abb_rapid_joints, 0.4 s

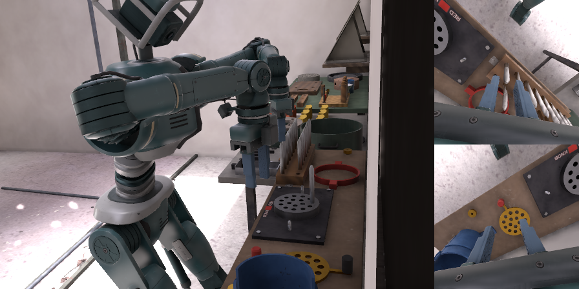R joints 121 59 -108 121 -73 89 -102, 373 -232 200, 1 0 -100, 30 95 0, 44. L joints 109 59 -102 132 -80 87 -79, 334 207 153, 0 0 -100, -50 87 0, 26. Torso joints 407. Base. Camera 585 -1039 540, -33 90 -30, 94 32 -8
T_ROB_R: MoveAbsJ [120.5,58.6,-108.2,121.5,-72.9,88.7,-102.5], vmax, fine, tool0;
T_ROB_R: g_MoveTo 43.8;
T_ROB_L: MoveAbsJ [108.9,58.7,-102.4,131.6,-80.4,86.6,-78.5], vmax, fine, tool0;
T_ROB_L: g_MoveTo 25.9;
Set_torso [406.9];
Set_base [0.0,0.0,0.0];

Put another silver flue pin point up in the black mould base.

T_ROB_L: MoveAbsJ [104.8,58.9,-104.7,132.2,-85.9,83.8,-77.9], vmax, fine, tool0;
